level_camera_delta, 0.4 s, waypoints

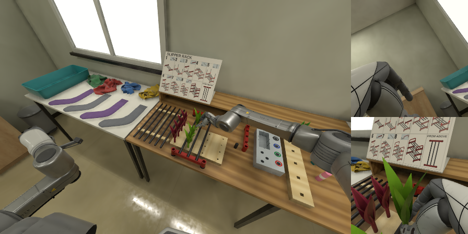R 139 592 561, -57 81 13, 21 -1 98, 0, tips 17 40 133, 17 62 134, 7 49 68, -11 46 60. L -554 449 350, -55 68 48, 63 72 -30, 14, tips 15 -29 134, 17 -72 135, 7 -47 80, -11 -44 71. Base. Camera 709, 0 69 73, 100 0 0

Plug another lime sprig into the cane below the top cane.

R509412507501501513500t500507498i501494498m500499500r500500500 L500500500500500500499t500500500i500500500m500500500r500501500 B500500500
